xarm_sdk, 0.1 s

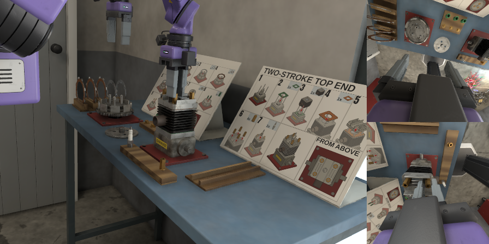R 484 -150 194, 0 0 -100, -98 -17 0, 22. L 488 204 304, 0 0 -100, 0 -100 0, 94. Base. Camera -61 -867 371, 61 75 -28, 79 -61 8
right.set_servo_cartesian([484.0, -149.9, 194.2, 180.0, 0.1, -79.9])
right.set_gripper_position(202)
left.set_servo_cartesian([487.8, 203.6, 303.9, 180.0, 0.0, -0.1])
left.set_gripper_position(850)
base.move(0.0, 0.0, 0.0)

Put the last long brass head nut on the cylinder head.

right.set_servo_cartesian([480.7, -153.6, 215.4, 180.0, 0.1, -75.2])
right.set_gripper_position(256)
left.set_servo_cartesian([487.8, 203.6, 303.8, 180.0, -0.1, -0.1])
base.move(-0.1, 0.0, 0.0)
